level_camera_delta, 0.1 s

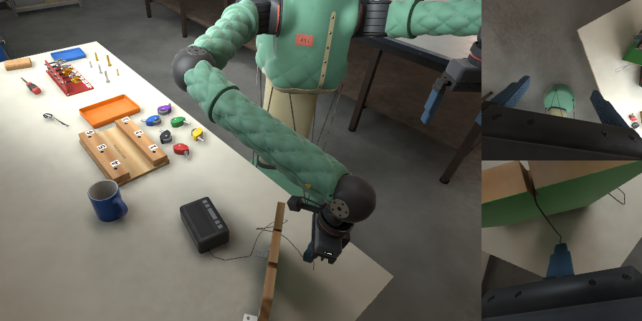R 181 637 405, -18 98 4, 20 0 98, 0. L 467 361 569, 0 100 0, -100 0 -2, 110. Camera 744, 3 66 75, 100 -4 0

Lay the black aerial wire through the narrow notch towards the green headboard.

R509515498501500511500 L500500500500500500500
